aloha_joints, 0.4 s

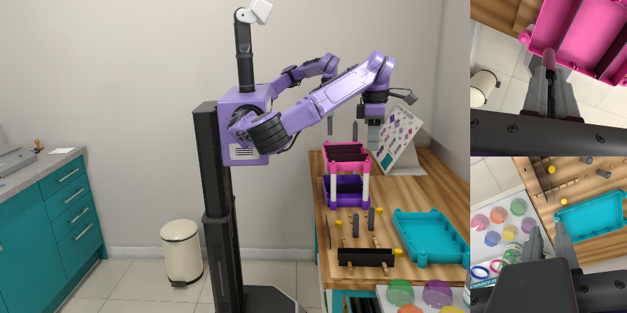R joints 124 73 80 106 -20 -140 -80, 440 -359 1217, 0 0 -100, 19 98 0, 18. L joints 113 63 91 127 -25 -125 -56, 375 203 1179, 1 -1 -100, 24 -97 1, 11. Torso joints 836. Base. Camera 232 -1342 1550, -17 93 -33, 98 15 -9
[1.967, 1.100, 1.597, 2.213, -0.434, -2.184, -0.984, 0.11, 2.160, 1.276, 1.399, 1.847, -0.346, -2.442, -1.405, 0.19, 0.836, 0.000, 0.000, 0.000]

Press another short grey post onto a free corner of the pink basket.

[1.928, 1.289, 1.565, 2.281, -0.502, -2.196, -1.107, 0.00, 2.158, 1.277, 1.399, 1.845, -0.349, -2.441, -1.408, 0.19, 0.836, 0.000, 0.000, 0.000]
